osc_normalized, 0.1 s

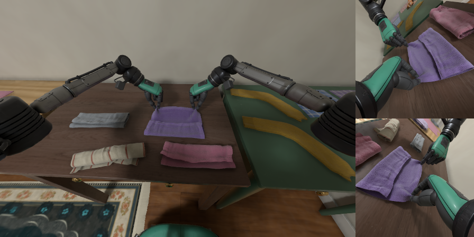R 633 -57 820, -2 1 -100, 6 100 1, 0, tips 15 40 126, 16 56 126, 6 45 62, -10 43 56, -22 41 51. L 635 133 819, 1 -3 -100, -3 100 -3, 0, tips 16 -36 125, 18 -53 126, 7 -45 63, -10 -43 56, -22 -42 51. Base. Head 3 32. Camera 195 5 1193, 69 4 -72, 5 -100 -1

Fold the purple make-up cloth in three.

[-0.022, 0.000, 0.023, -0.011, -0.046, 0.008, 0.99, 0.000, 0.000, 0.000, 0.000, 0.000, 0.000, 0.000, 0.000, 0.000, 0.000, 0.000, 0.000, 0.000, 0.000, 0.000, -0.023, 0.004, 0.024, 0.007, -0.037, 0.000, 1.00, 0.000, 0.000, 0.000, 0.000, 0.000, 0.000, 0.000, 0.000, 0.000, 0.000, 0.000, 0.000, 0.000, 0.000, 0.000, 0.000, 0.000, 0.000, 0.000, 0.000]
